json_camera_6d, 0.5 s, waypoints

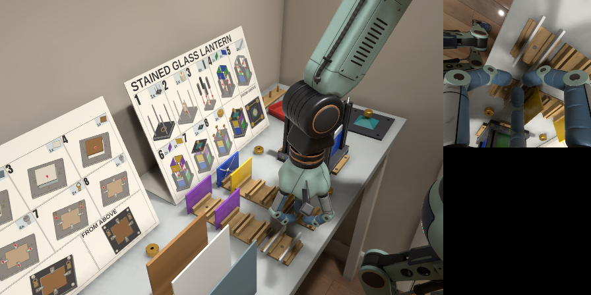R 153 140 746, 4 81 59, -80 -33 50, 16, tips 0 -16 133, 13 8 133, -13 8 132. Base. Camera 1396, -3 -81 -58
{"arm": {"position": [0.153, 0.140, 0.746], "rotation": [-0.603, 0.491, -0.629, -0.797, -0.333, 0.505], "gripper": 0.016, "thumb": [0.000, -0.016, 0.133], "index": [0.013, 0.008, 0.133], "middle": [-0.013, 0.008, 0.132]}, "base": [0.000, 0.000, 0.000]}

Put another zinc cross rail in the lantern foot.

{"arm": {"position": [0.131, 0.181, 0.737], "rotation": [-0.604, 0.482, -0.635, -0.797, -0.334, 0.503], "gripper": 0.016, "thumb": [0.000, -0.016, 0.133], "index": [0.013, 0.008, 0.132], "middle": [-0.013, 0.009, 0.133]}, "base": [0.000, 0.000, 0.000]}
